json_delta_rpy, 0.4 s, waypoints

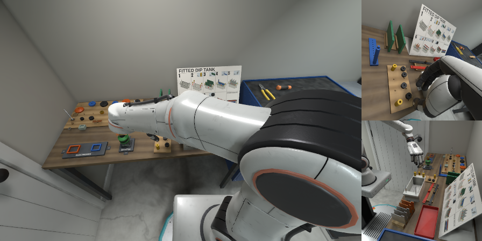R 428 259 142, 1 -2 -100, 78 -63 2, 31, tips 21 40 176, 33 92 178, 8 93 178, -14 57 93, -30 55 84. Base. Camera 19 158 710, 66 0 -75, 1 -100 0

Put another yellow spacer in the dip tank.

{"arm": {"position": {"x": -2.2, "y": 28.2, "z": -64.2}, "rotation": {"roll": 1.2, "pitch": 1.0, "yaw": 14.4}, "thumb": {"thumb_x": 0.0, "thumb_y": 0.1, "thumb_z": 0.0}, "index": {"index_x": 0.0, "index_y": -0.1, "index_z": 0.0}, "ring": {"ring_x": -0.1, "ring_y": 0.0, "ring_z": -0.2}, "little": {"little_x": 0.0, "little_y": 0.4, "little_z": -0.4}}, "base": {"forward": -0.1, "left": -0.1, "turn_left": 0.0}}
